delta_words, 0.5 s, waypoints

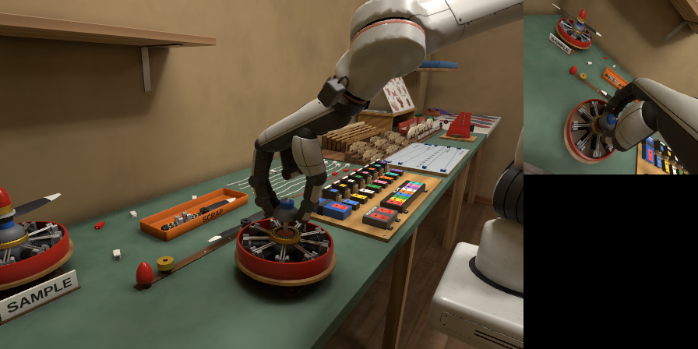R 47 220 521, 4 100 3, -78 1 62, 38, tips 21 38 176, 33 98 178, 9 98 178, -14 61 79, -31 59 72. Base. Camera 334, 0 29 96, 100 -1 0

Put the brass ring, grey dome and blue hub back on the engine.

R down 36 near 1 close 15t502504500i500495499m500497499r499500501l501500501 B500500500
